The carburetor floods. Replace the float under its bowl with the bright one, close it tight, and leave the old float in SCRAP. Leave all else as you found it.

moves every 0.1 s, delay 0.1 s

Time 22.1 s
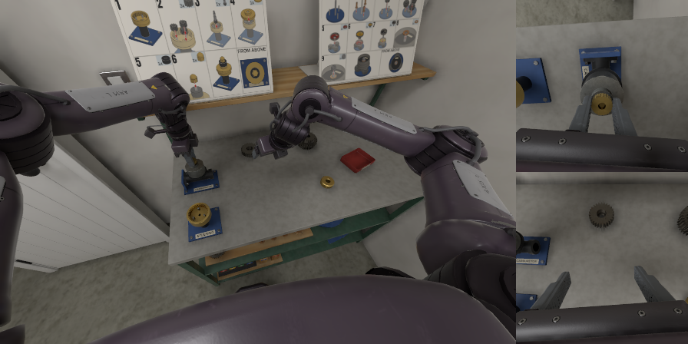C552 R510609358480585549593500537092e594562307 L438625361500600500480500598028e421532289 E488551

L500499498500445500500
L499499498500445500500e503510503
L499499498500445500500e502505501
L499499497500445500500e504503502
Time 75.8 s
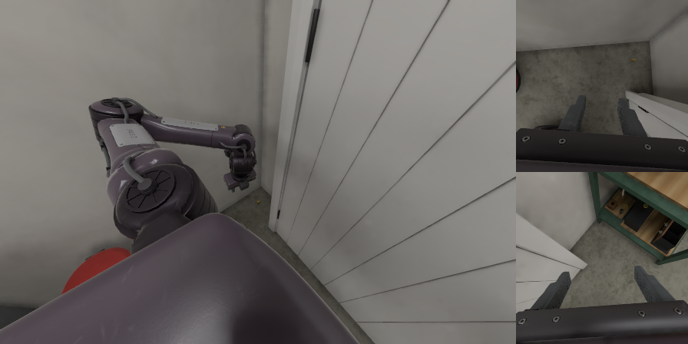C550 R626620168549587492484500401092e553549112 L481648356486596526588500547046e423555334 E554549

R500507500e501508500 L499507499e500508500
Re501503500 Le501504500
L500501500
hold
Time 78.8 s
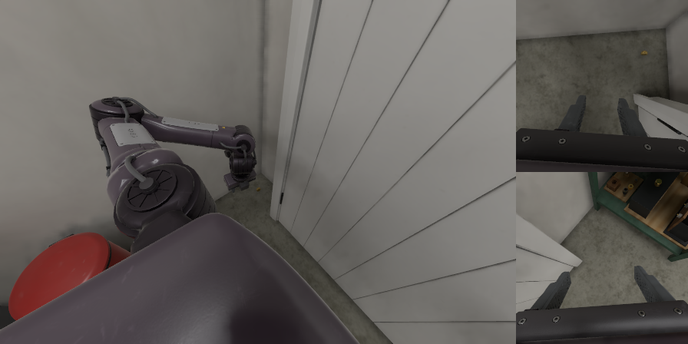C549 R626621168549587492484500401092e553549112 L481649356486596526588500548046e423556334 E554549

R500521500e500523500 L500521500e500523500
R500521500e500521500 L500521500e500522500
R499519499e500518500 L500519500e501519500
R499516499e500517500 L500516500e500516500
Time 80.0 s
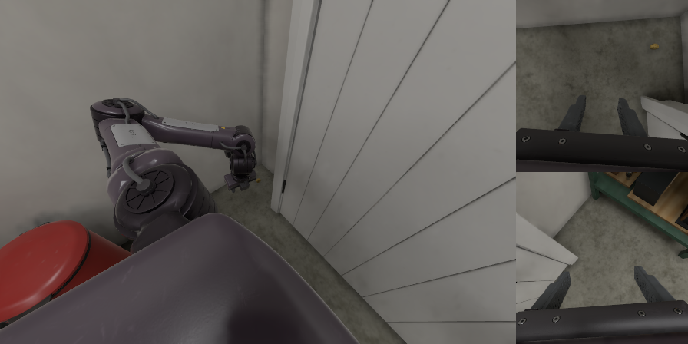C549 R626621168549587492484500401092e553551112 L481649356486596526588500547046e423557334 E554549

R500521500e501522500 L500521499e500521500
R500520500e500520500 L500519500e500520500
R499518500e500517500 L499517500e500518500
R499518500e500518500 L499518500e500518500
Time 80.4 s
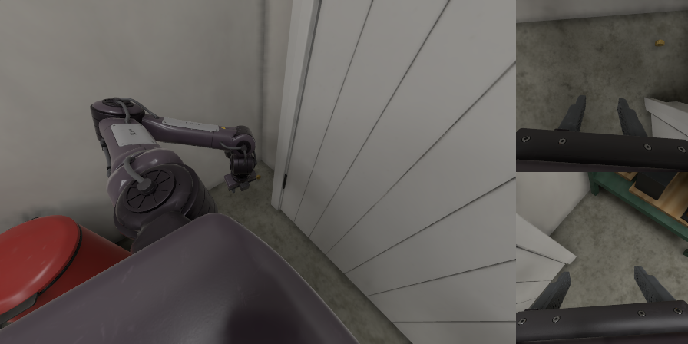C549 R626621168549587492484500401092e553550112 L481649356486596526588500547046e423556334 E554549

R500519499e500520500 L500520500e500520500
R500517499e500519500 L500517500e500519500
R500518500e500519500 L500518500e500519500
R499518500e501518500 L499519499e500518500
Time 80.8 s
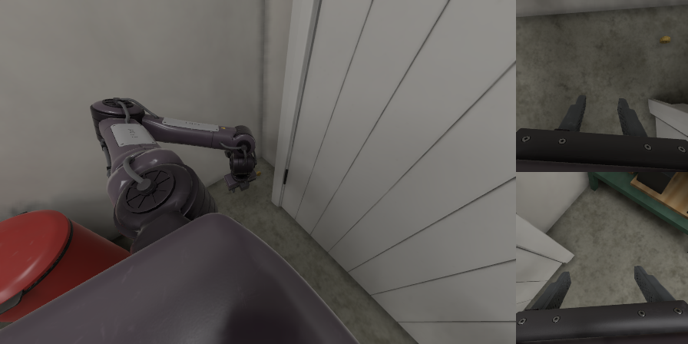C549 R626621168549587492484500401092e553550112 L481649356486596526588500547046e423556334 E554549

R500517500e501517500 L500517500e500517501
R500517500e500520500 L500517500e500520500
R500517500e500522500 L500516500e499522499
R500514500e500521500 L500514500e499520499
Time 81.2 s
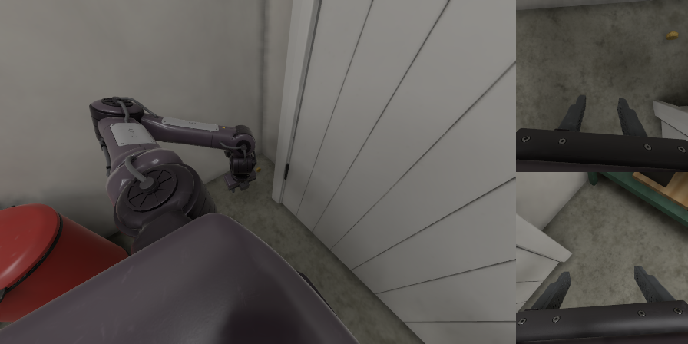C549 R626620168549587492484500401092e553550112 L481649356486596526588500547046e423556334 E554549

R499511500e500515500 L500511500e500514500
R500507500e500508500 L500507500e500507501
Re500503500 Le500502501
R500501500
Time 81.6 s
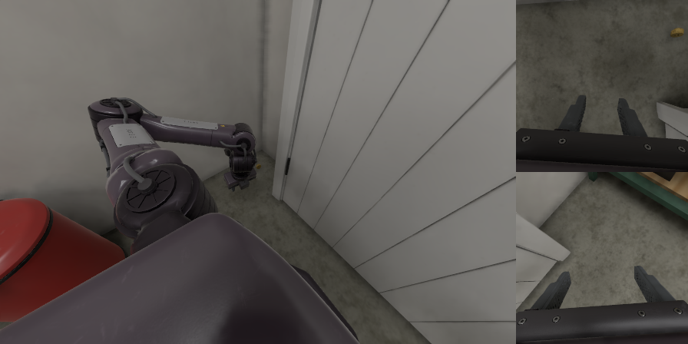C550 R626619168549587492484500401092e553550112 L481647356486596526588500547046e423556334 E554549

hold
hold
hold
L499503510
L498506522501500499500
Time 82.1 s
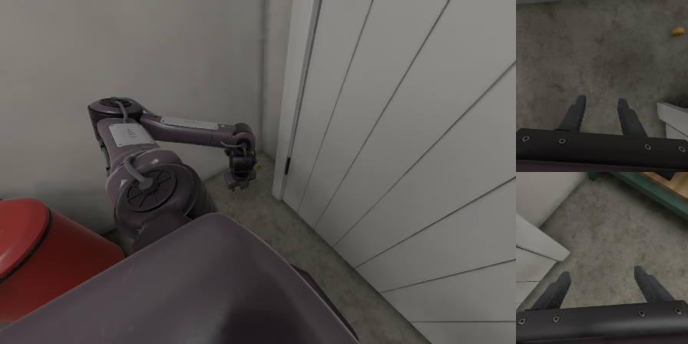C549 R626619168549587492484500401092e553550112 L481647356486596526588500547046e423556334 E554549

L498508532502500498500
L498508538502500498500
L498509541502500497500
L499509542502500497500
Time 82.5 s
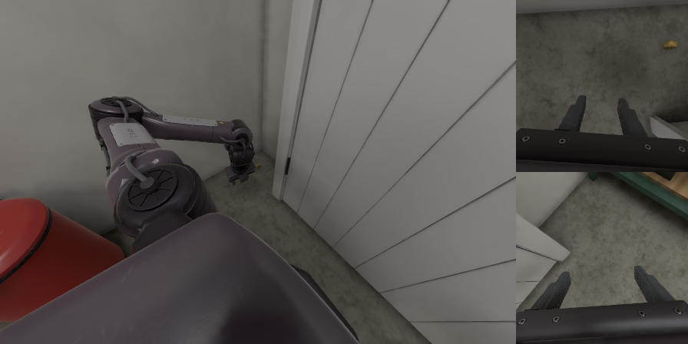C549 R626619168549587492484500401092e553550112 L481651369488595527588498547046e423555334 E554549

L501509542502500498500
L504509540502500498500
L507509537502500498500
L510509533502500498500
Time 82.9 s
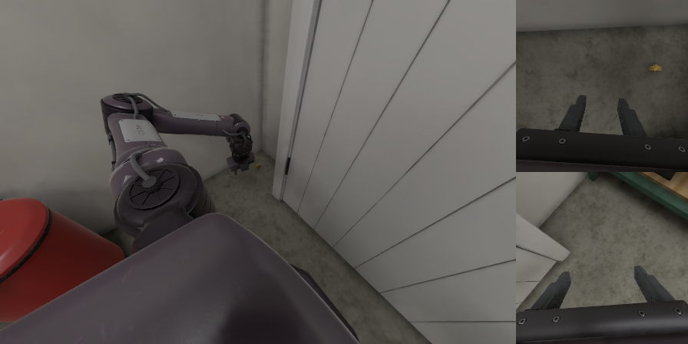C550 R626619168549587492484500401092e553550112 L481655387491595529588494547046e428555338 E554549

L513509528
L514508525
L516507524
L516507522
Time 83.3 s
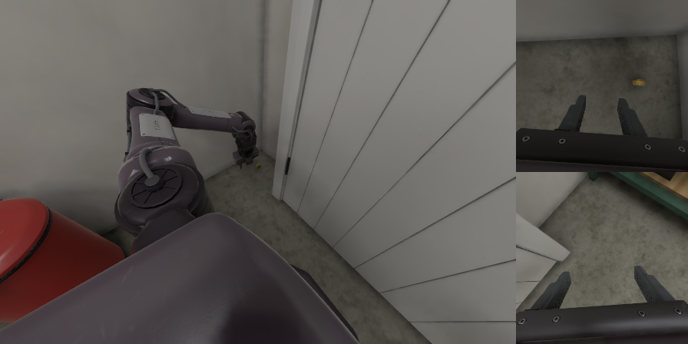C550 R626619168549587492484500401092e553550112 L487660402492595531588492547046e441555346 E554549

L519507521
L520507520
L520507520
L519507519
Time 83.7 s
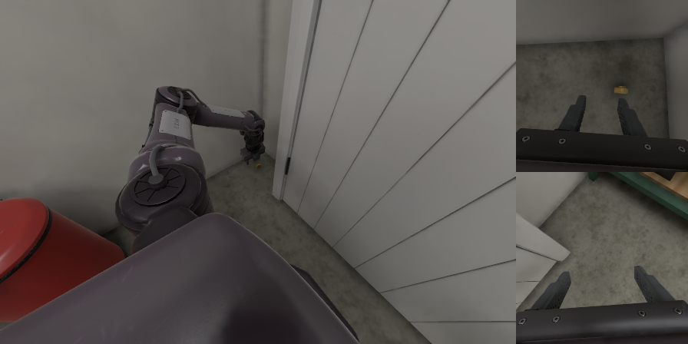C550 R626619168549587492484500401092e553550112 L496663411493595531588492547046e454557350 E554549

L517506516
L513504512
L506502506
hold
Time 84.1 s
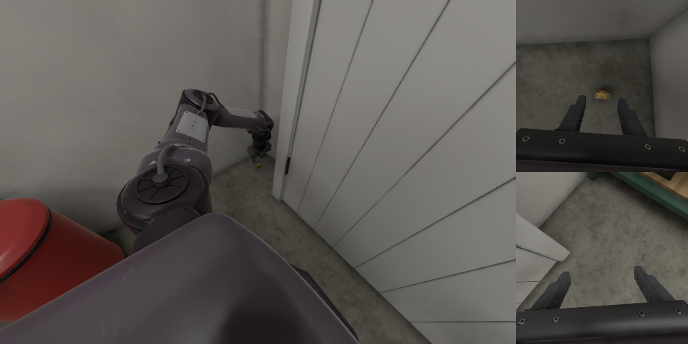C550 R626619168549587492484500401092e553550112 L502666417492595531588492547046e463559351 E554549

L500499500
hold
L500500500
L500507501
L500516501e512506501
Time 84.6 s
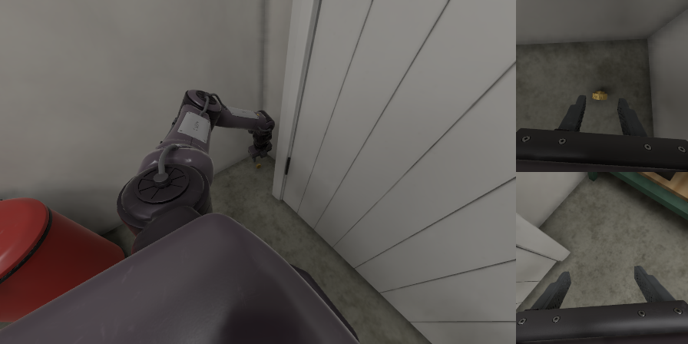C550 R626619168549587492484500401092e553550112 L502666417493595531588491547046e463560352 E554549

L500521501500499500500
L500521502
L499519502
L500515501
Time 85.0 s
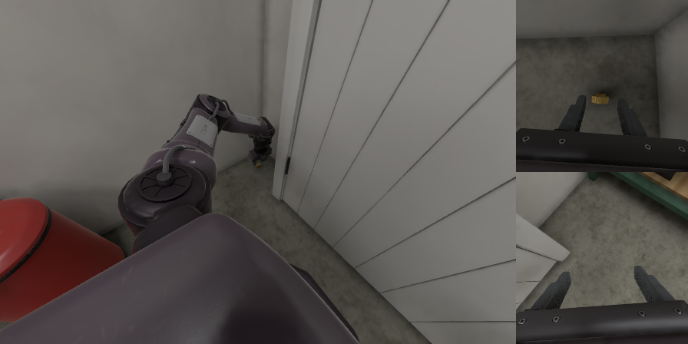C550 R626619168549587492484500401092e553550112 L502674418492595531587492548046e469563352 E554549

L501512500
L500511501
L500511500
L499509500
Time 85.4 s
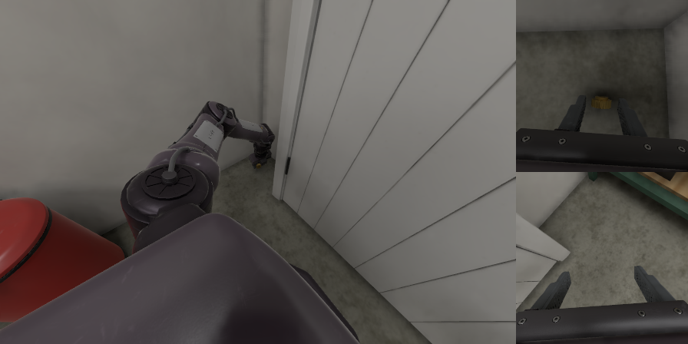C550 R626619168549587492484500401092e553550112 L502681418492595531587491548046e472568351 E554549

L500505500
hold
hold
hold
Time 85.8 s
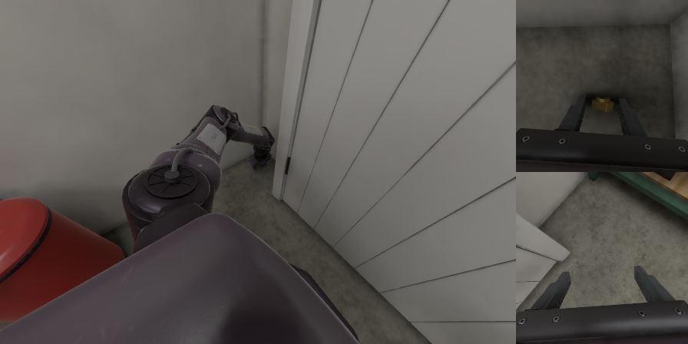C550 R626619168549587492484500401092e553550112 L502684418492595531587491548046e474570350 E554549

hold
L500499500500500500470
hold
hold
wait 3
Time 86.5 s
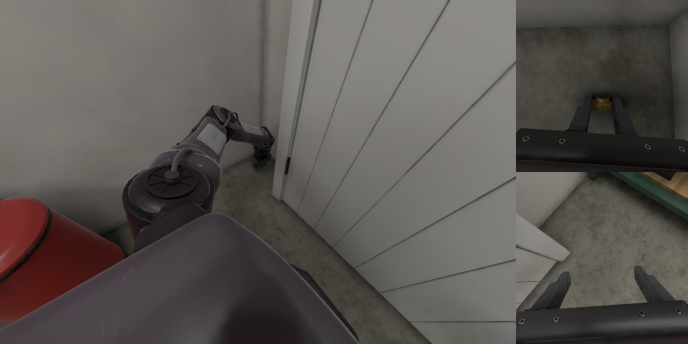C550 R626619168549587492484500401092e553550112 L502684418492595531587491548029e474570350 E554549

L500498500
L500491500
L500483500
L500479499
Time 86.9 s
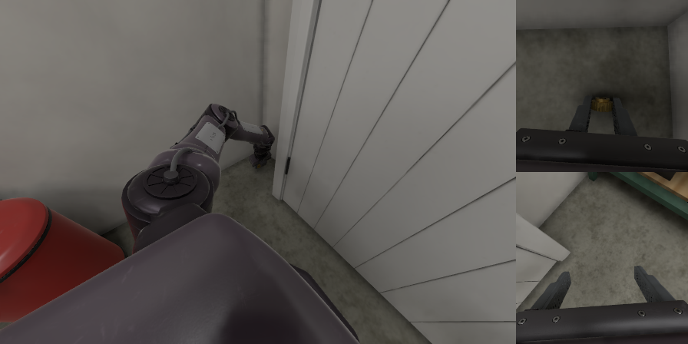C550 R626619168549587492484500401092e553550112 L502681418492595531587491548029e473569351 E554549

L500478498
L500477498
L498477497
L495478494
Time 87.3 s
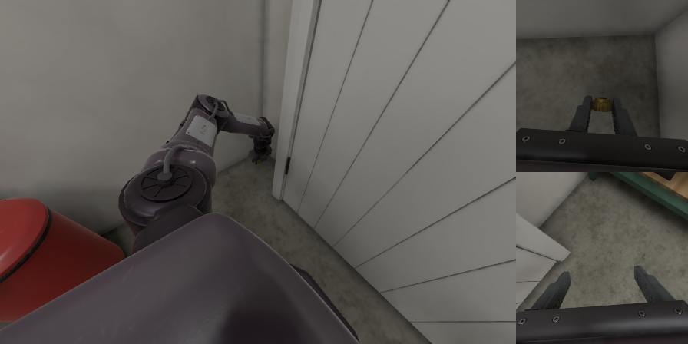C550 R626619168549587492484500401092e553550112 L502672418492595531587491548029e467563352 E554549

L492479490
L486481484
L480483479
L478485477
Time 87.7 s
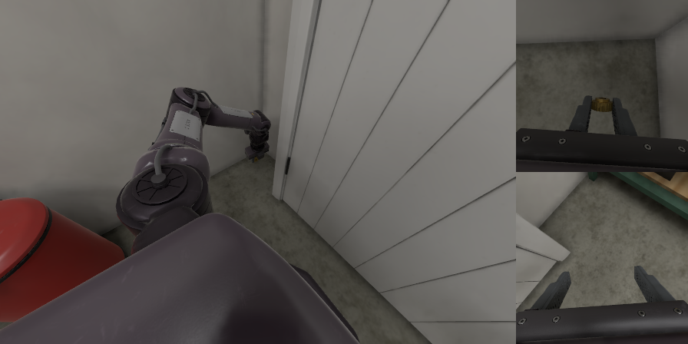C550 R626619168549587492484500401092e553550112 L497663412492595531587491548029e457558351 E554549

L478486476
L479487475
L481487475
L484486473
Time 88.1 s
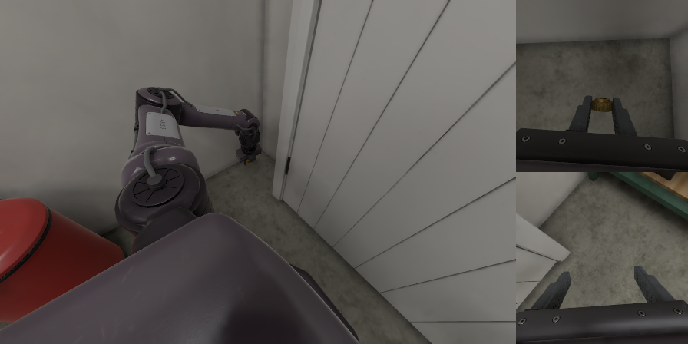C550 R626619168549587492484500401092e553550112 L488658401492595531587491548029e441555345 E554549

L487485471
L490486470
L492486469
L496486468e482503485
